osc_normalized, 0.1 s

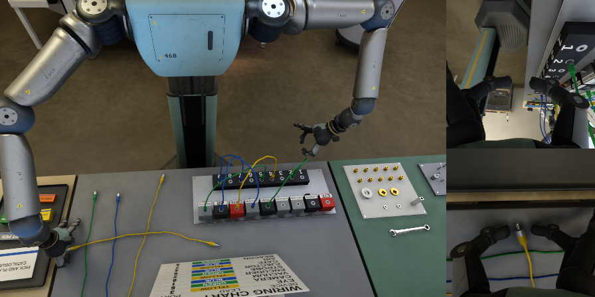R 524 -468 3, -5 0 -100, -100 -7 5, 28, tips 0 -24 129, 23 102 129, 0 22 131, -23 100 132. L 199 453 110, -6 -53 -84, 100 -8 -2, 24, tips 0 22 129, 23 -102 129, 0 -20 130, -23 -103 129. Base. Camera 820 10 1049, -56 9 -83, 9 99 5

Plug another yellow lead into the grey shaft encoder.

[0.000, 0.002, -0.001, 0.000, 0.000, 0.000, 0.55, 0.000, 0.000, 0.000, 0.000, 0.000, 0.000, 0.000, 0.000, 0.000, 0.000, 0.000, 0.000, -0.001, 0.002, -0.001, 0.000, 0.000, 0.000, 0.62, 0.000, 0.000, 0.000, 0.000, 0.000, 0.000, 0.000, 0.000, 0.000, 0.000, 0.000, 0.000, 0.000, 0.000, 0.000]
